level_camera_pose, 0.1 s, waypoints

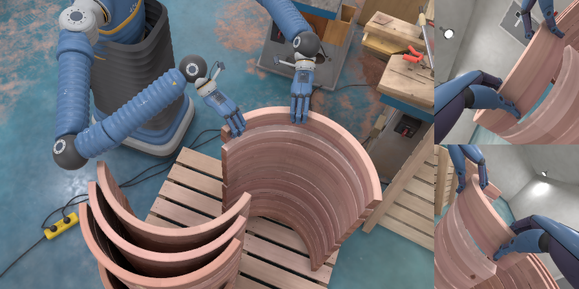R 40 1185 692, 23 94 -25, 64 -34 -69, 23, tips 15 25 145, 23 64 142, 6 62 142, -11 62 138. L 249 1190 735, 3 86 -50, 21 49 85, 26, tips 14 -20 145, 22 -60 142, 6 -62 143, -10 -68 138. Camera 2172, -1 88 47, 100 1 0
R510796423523594475564466431023t500500500i500500500m500500500r500500500 L562798434503586450521549585026t500500500i500500500m500500500r500500500

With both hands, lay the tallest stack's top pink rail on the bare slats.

R507789426523594474564465431009t502529497i498484494m500489496r500495498 L559789437503586449520550584011t502468498i498516493m500510496r500503499
